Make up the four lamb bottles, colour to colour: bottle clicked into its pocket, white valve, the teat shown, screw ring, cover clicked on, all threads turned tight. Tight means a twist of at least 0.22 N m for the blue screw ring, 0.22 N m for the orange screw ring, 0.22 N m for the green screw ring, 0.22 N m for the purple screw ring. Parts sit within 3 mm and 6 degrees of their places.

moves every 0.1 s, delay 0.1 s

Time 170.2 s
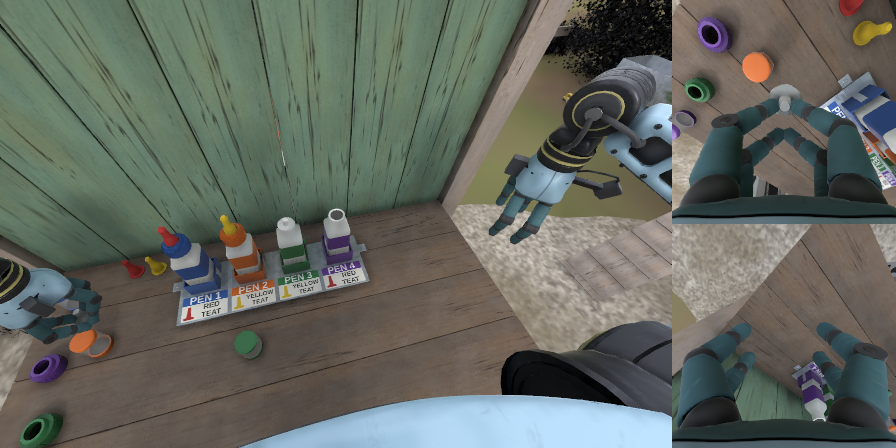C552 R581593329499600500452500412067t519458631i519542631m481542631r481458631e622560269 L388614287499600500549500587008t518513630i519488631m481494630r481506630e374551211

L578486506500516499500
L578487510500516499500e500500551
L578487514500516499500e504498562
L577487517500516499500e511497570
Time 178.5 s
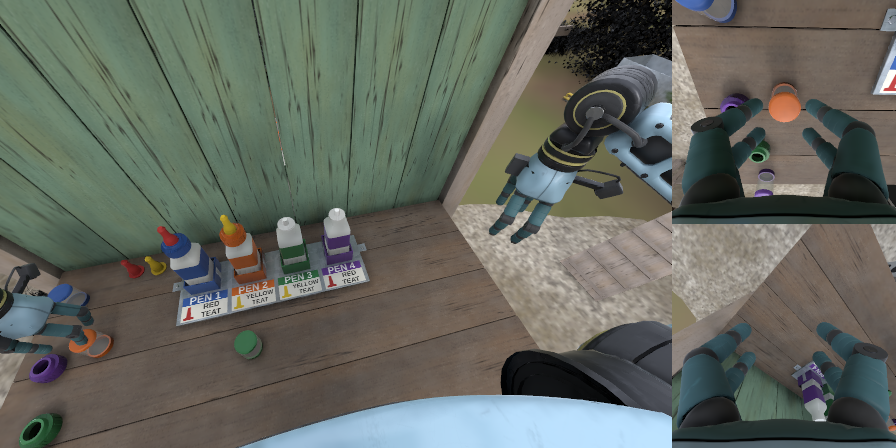C552 R581592329499600500452500412067t519458631i519542631m481542631r481458631e623560268 L370628283500600500597500526043t518530631i519470631m481470631r481530631e375552209

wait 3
L501499500
hold
hold
L501500500
hold
hold
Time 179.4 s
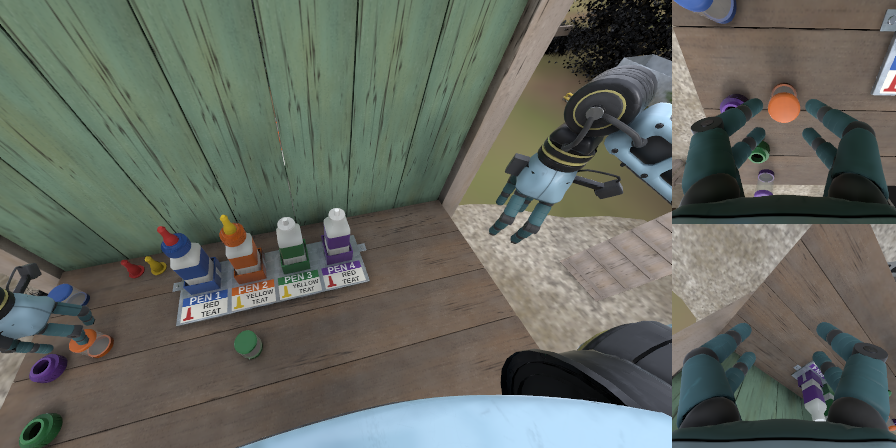C552 R581592329499600500452500412067t519458631i519542631m481542631r481458631e622560269 L370628283500600500597500526043t518530631i519470631m481470631r481530631e375552209

hold
L501507498
L501515497
L501523497
L500527498
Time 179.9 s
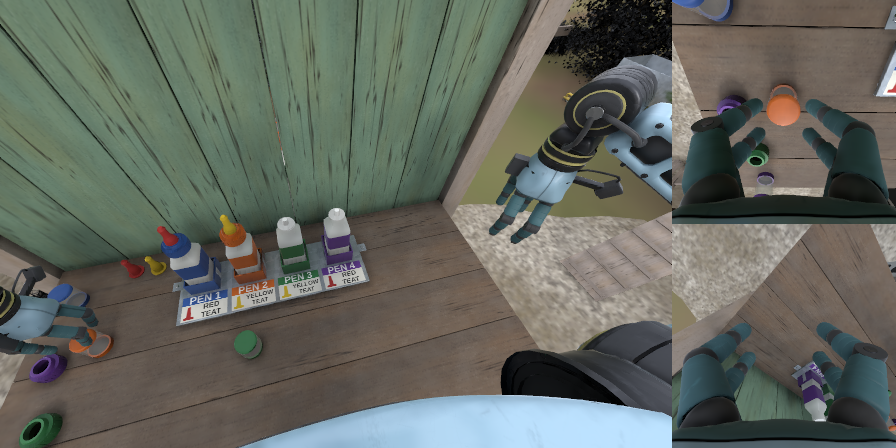C552 R581592329499600500452500412067t519458631i519542631m481542631r481458631e622560269 L370631283500600500597500526043t518530631i519470631m481470631r481530631e375552210

L500525499
L500520499
L501512499
hold
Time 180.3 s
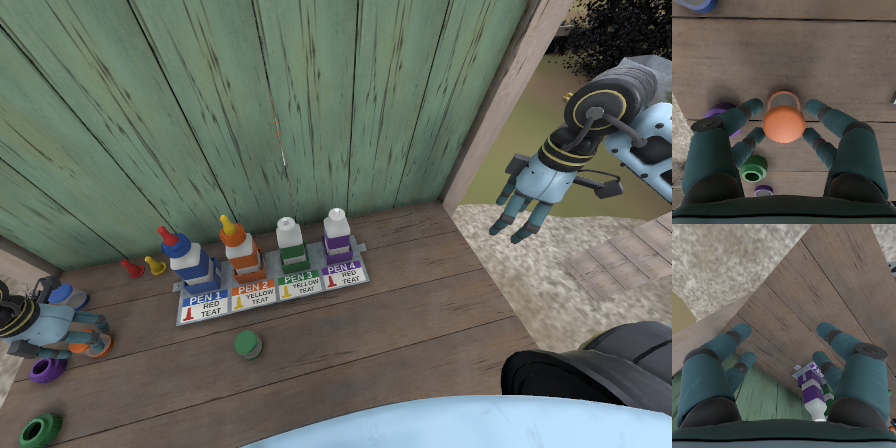C552 R581592329499600500452500412067t519458631i519542631m481542631r481458631e623560269 L370640282500600500597500526043t518530631i519470631m481470631r481530631e374554212

hold
hold
Lt500494500i500506500m500506500r500494500
Lt500488500i500512500m500512500r500488500
Lt500488500i500512500m500512500r500488500
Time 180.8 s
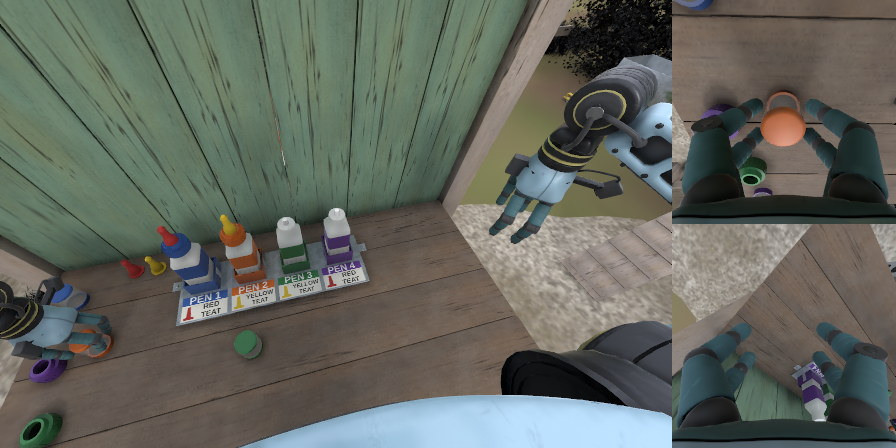C552 R581592329499600500452500412067t519458631i519542631m481542631r481458631e622560269 L370640282500600500597500526041t518529631i519471631m481471631r481529631e374554213

Lt500497499i500507498m500507498r500493498
Lt500493497i500514495m500514495r500486495
L500500499t500487494i500523490m500523490r500478490
L500498499t500486495r500477491
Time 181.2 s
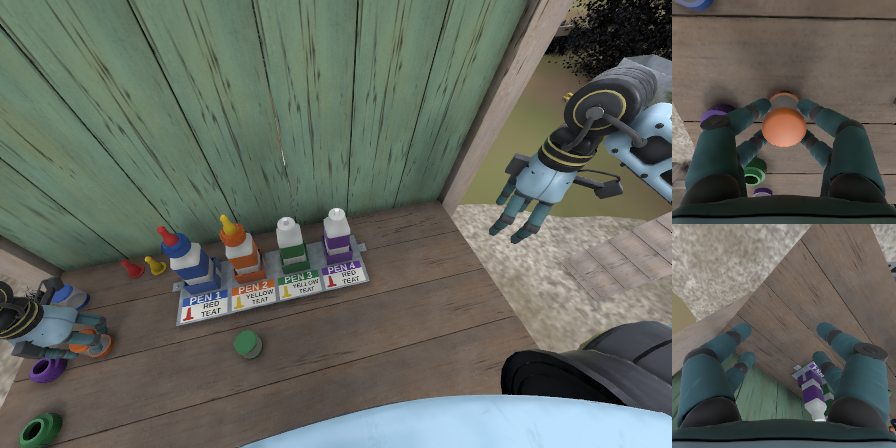C552 R581592329499600500452500412067t519458631i519542631m481542631r481458631e622560269 L370640282500600500597500526025t518521630i519479631m481479631r481521631e374554213

L501488499r500478491
L504476500
L513462502
L525452504
